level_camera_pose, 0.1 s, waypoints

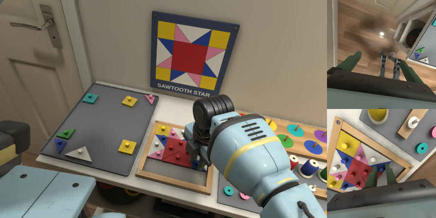R 131 551 345, 0 100 0, 52 0 -85, 23. L -542 338 475, 0 100 0, 99 0 -14, 110. Camera 579, 4 70 71, 100 -6 0
R533638336500600500552500415023 L365585369500600500599500486110

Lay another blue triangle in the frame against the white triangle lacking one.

R533635337499600499551500414023
